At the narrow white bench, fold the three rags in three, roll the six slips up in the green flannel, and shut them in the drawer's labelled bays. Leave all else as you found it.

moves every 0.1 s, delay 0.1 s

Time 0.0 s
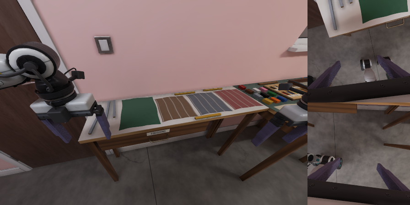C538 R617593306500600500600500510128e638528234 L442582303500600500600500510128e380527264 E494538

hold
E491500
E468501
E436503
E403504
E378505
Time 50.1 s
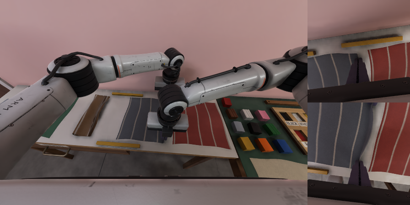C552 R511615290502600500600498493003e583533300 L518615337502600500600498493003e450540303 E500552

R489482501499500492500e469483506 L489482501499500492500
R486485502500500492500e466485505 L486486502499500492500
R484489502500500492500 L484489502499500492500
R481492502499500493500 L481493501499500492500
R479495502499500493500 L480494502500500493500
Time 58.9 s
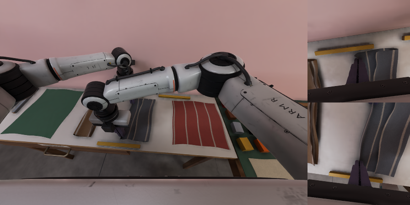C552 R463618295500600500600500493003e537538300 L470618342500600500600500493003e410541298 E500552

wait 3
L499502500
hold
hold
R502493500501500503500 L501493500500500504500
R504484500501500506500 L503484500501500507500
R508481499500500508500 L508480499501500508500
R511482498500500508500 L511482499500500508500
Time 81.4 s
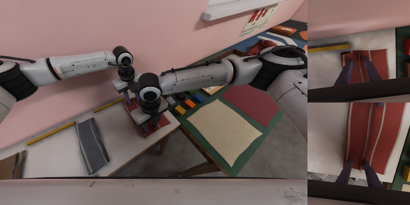C552 R499616302500600500582500557041e573536303 L473616342500600500582500557041e412541298 E500552

R513500508 L513500508
R512500508 L512500508
R512500508 L512501508
R512500509 L513501508
R512500509 L513500509
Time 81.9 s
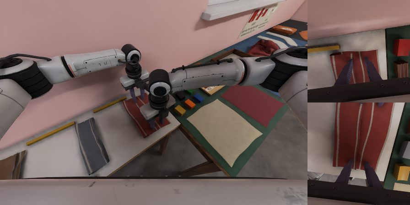C552 R506616306500600500582500557041e580535301 L480616347500600500582500557041e421541301 E500552

R514499510 L514498510
R516498511 L515497510
R517497511 L516497511
R516497510 L515498511
R510498506 L509499506
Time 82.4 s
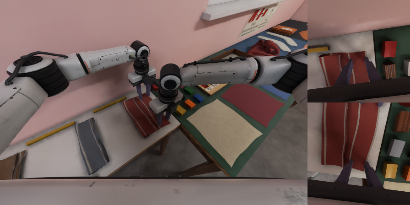C552 R514615312500600500582501557041e587535299 L488615352500600500582500557041e432541303 E500552

L503499502
hold
hold
R500503501 L500503500
R500505501 L501505501
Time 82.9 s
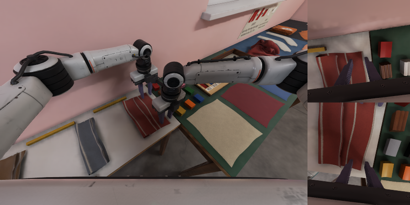C552 R515615313500600500582500557041e588535299 L489615353500600500582500557041e433541303 E500552

R500506500 L501506501
R500505500e498498501 L501506500
R499503500e499498501 Le501503500
L500502500
R500502500
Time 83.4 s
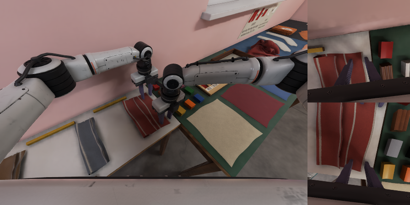C552 R515617313500600500582500557041e587535299 L490617353500600500582500557041e434542303 E500552

hold
R500502500500500500496 L500502500500500500496
hold
L500502500500500500496
R501502500500500499496
hold
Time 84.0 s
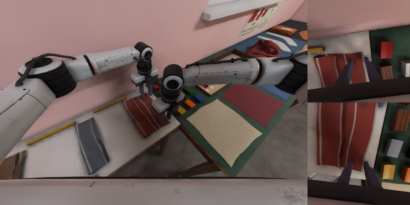C552 R515617313499600500582501557033e587535299 L490617353499600500582500557037e434542303 E500552

R501502500501500500496 L500502501500500499496
hold
R501502500500500499496 L500502500500500500496
hold
R501502500500500500496 L500502500500500500496
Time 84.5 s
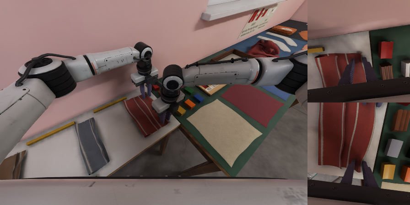C552 R515617313500600500582500557026e587535299 L490617353500600500582500557029e434542303 E500552

R501502500500500500500
R501502500500500499496 L500502500500500499496
hold
R501502500500500500496 L500502501500500500496
hold
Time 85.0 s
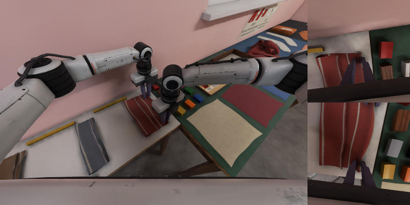C552 R515617313500600500582500557014e587535299 L490617353500600500582500557018e434542303 E500552

R501502500500500500496 L500502500500500500496
L500502500
R501502500500500499497 L500502500500500500496
hold
R501502500500500500497 L500502500500500500497
